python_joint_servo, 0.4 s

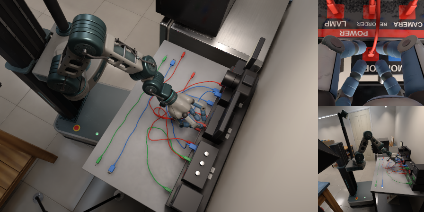R joints 59 -73 25 121 20 -16 -24, 676 -129 125, 78 -15 -60, 55 62 56, 29, tips 0 -24 158, 24 0 157, 0 24 157, -24 0 158. Torso joints 563. Base. Camera 588 -470 1035, -9 37 -93, 96 27 2
arm.servo_j([1.030, -1.268, 0.433, 2.119, 0.348, -0.272, -0.423])
arm.gripper.move(0.029)
arm.move_thumb(0.000, -0.024, 0.158)
arm.move_index(0.024, 0.000, 0.157)
arm.move_middle(0.000, 0.024, 0.157)
arm.move_ring(-0.024, 0.000, 0.158)
torso.move(0.563)
base.move(0.000, 0.000, 0.000)

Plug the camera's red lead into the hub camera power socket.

arm.servo_j([1.031, -1.267, 0.434, 2.119, 0.348, -0.275, -0.422])
arm.gripper.move(0.006)
arm.move_thumb(0.000, -0.011, 0.158)
arm.move_index(0.012, 0.000, 0.157)
arm.move_middle(0.000, 0.012, 0.157)
arm.move_ring(-0.011, 0.000, 0.158)
